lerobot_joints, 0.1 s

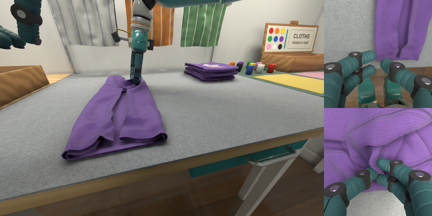R joints 108 41 -70 69 94 -81 52, 611 -42 817, -1 20 -98, 100 -1 -1, 0, tips 0 -8 146, 12 7 148, -12 3 146. L joints 116 71 -65 129 -73 83 -4, 386 103 936, 1 -18 -98, 0 -98 18, 5, tips 0 12 146, 12 -11 146, -12 -11 146. Torso joints 370. Base. Head -15 28. Camera 181 -24 920, 85 -23 -47, -26 -97 0
{"right_j1.pos": 107.6, "right_j2.pos": 40.9, "right_j3.pos": -70.1, "right_j4.pos": 69.5, "right_j5.pos": 93.6, "right_j6.pos": -81.4, "right_j7.pos": 51.6, "right_grip.pos": 0, "right_thumb_x.pos": 0.0, "right_thumb_y.pos": -7.5, "right_thumb_z.pos": 146.1, "right_index_x.pos": 11.5, "right_index_y.pos": 6.5, "right_index_z.pos": 147.6, "right_middle_x.pos": -11.5, "right_middle_y.pos": 2.8, "right_middle_z.pos": 146.4, "left_j1.pos": 116.3, "left_j2.pos": 71.4, "left_j3.pos": -65.3, "left_j4.pos": 129.0, "left_j5.pos": -72.7, "left_j6.pos": 83.2, "left_j7.pos": -4.2, "left_grip.pos": 4, "left_thumb_x.pos": 0.0, "left_thumb_y.pos": 11.9, "left_thumb_z.pos": 145.5, "left_index_x.pos": 11.5, "left_index_y.pos": -10.9, "left_index_z.pos": 146.4, "left_middle_x.pos": -11.5, "left_middle_y.pos": -10.5, "left_middle_z.pos": 146.5, "t1.pos": 370.3, "forward.pos": 0.0, "left.pos": 0.0, "turn_left.pos": 0.0, "pan.pos": -15.1, "tilt.pos": 28.0}

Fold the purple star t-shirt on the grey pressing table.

{"right_j1.pos": 107.3, "right_j2.pos": 41.6, "right_j3.pos": -69.9, "right_j4.pos": 70.6, "right_j5.pos": 93.5, "right_j6.pos": -81.2, "right_j7.pos": 55.8, "right_grip.pos": 0, "right_thumb_x.pos": 0.0, "right_thumb_y.pos": 7.5, "right_thumb_z.pos": 139.0, "right_index_x.pos": 11.5, "right_index_y.pos": -5.9, "right_index_z.pos": 142.4, "right_middle_x.pos": -11.5, "right_middle_y.pos": -7.5, "right_middle_z.pos": 141.4, "left_j1.pos": 116.3, "left_j2.pos": 71.4, "left_j3.pos": -65.3, "left_j4.pos": 129.0, "left_j5.pos": -72.7, "left_j6.pos": 83.2, "left_j7.pos": -4.2, "left_grip.pos": 5, "left_thumb_x.pos": 0.0, "left_thumb_y.pos": 11.7, "left_thumb_z.pos": 145.5, "left_index_x.pos": 11.5, "left_index_y.pos": -10.5, "left_index_z.pos": 146.7, "left_middle_x.pos": -11.5, "left_middle_y.pos": -10.7, "left_middle_z.pos": 146.6, "t1.pos": 370.3, "forward.pos": 0.0, "left.pos": 0.0, "turn_left.pos": 0.0, "pan.pos": -15.1, "tilt.pos": 28.0}
